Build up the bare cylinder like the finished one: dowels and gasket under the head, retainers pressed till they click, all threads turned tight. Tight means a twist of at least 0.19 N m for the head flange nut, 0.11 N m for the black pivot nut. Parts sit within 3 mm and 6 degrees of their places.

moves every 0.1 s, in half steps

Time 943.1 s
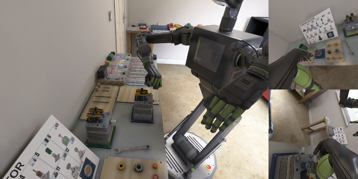C534 R527619432477591466579497438011t517529607i517565608m506543574r490540566l478539559e520581536 L565577334500600501591500542096t515512623i521394624m504394625r487393622l472396602e644575323

R503536516500464500500
R502540508
R502530504
R502512502e500500498
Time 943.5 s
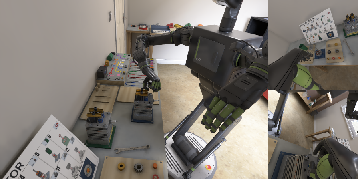C534 R528627434483591463587497451011t517529607i517565608m506543574r490540566l478539559e520585535 L565577334500600501591500542096t515512623i521394624m504394625r487393622l472396602e644575323

Re498494498
hold
hold
R500506502
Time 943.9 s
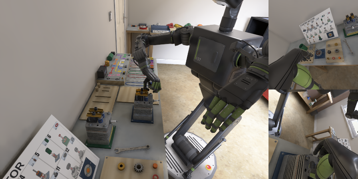C534 R528627434482591463587497451011t517529607i517565608m506543574r490540566l478539559e520584535 L565577334500600501591500542096t515512623i521394624m504394625r487393622l472396602e644575323

R500514500498498502500
R500518500
R500514502500500500500
R502512502
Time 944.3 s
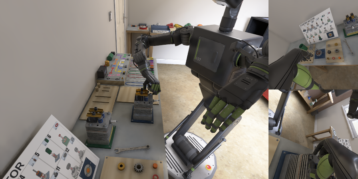C534 R527631433482591463588497452011t517529607i517565608m506543574r490540566l478539559e521585535 L565577334500600501591500542096t515512623i521394624m504394625r487393622l472396602e644575323

R502510502
R500506502
R500502502
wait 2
R502500504t501505500i501494500
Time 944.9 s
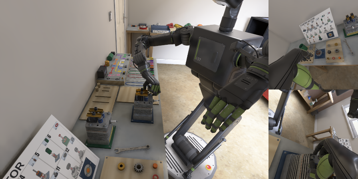C534 R527632433482591463588497452011t517529607i517565608m506543574r490540566l478539559e521586535 L565577334500600501591500542096t515512623i521394624m504394625r487393622l472396602e644575323

R504500506
R504500508
R502500506t500502500i501494500
Ri500494500
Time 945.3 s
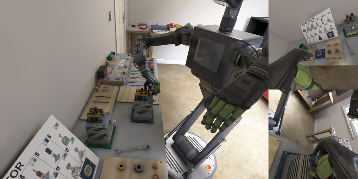C534 R528632434482591463588497452003t518533607i519559608m506544574r490540566l478539559e521586535 L565577334500600501591500542096t515512623i521394624m504394625r487393622l472396602e644575323

Rt499498500
Rt500497499i501493499
Rt501506497i502493496
Rt502520490i504482487m500500497r500500498l501501498
